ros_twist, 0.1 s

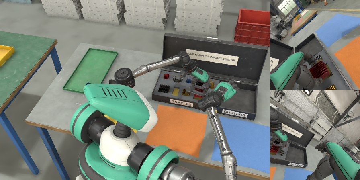R 499 -249 315, 43 0 -90, 90 0 43, 96, tips 15 -12 123, 21 106 124, 4 106 125, -13 107 122, -28 104 102. L 676 -53 97, -2 1 -100, -38 93 1, 41, tips 16 -18 125, 23 -74 125, 6 -74 125, -10 -43 56, -22 -42 51. Base. Camera -368 -543 1253, 51 48 -71, 64 -77 -6

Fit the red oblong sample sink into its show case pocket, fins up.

right_twist: {linear: {x: 0.000, y: 0.000, z: 0.000}, angular: {x: 0.00, y: 0.00, z: 0.00}}
right_gripper: {position: 0.096}
right_thumb: {thumb_x: 0.000, thumb_y: 0.000, thumb_z: 0.000}
right_index: {index_x: 0.000, index_y: 0.000, index_z: 0.000}
right_middle: {middle_x: 0.000, middle_y: 0.000, middle_z: 0.000}
right_ring: {ring_x: 0.000, ring_y: 0.000, ring_z: 0.000}
right_little: {little_x: 0.000, little_y: 0.000, little_z: 0.000}
left_twist: {linear: {x: 0.001, y: 0.001, z: -0.012}, angular: {x: 0.00, y: 0.00, z: 0.00}}
left_gripper: {position: 0.026}
left_thumb: {thumb_x: 0.000, thumb_y: 0.000, thumb_z: 0.000}
left_index: {index_x: 0.000, index_y: 0.000, index_z: 0.000}
left_middle: {middle_x: 0.000, middle_y: 0.000, middle_z: 0.000}
left_ring: {ring_x: 0.000, ring_y: 0.000, ring_z: 0.000}
left_little: {little_x: 0.000, little_y: 0.000, little_z: 0.000}
cmd_vel: {linear: {x: 0.000, y: 0.000}, angular: {z: 0.00}}
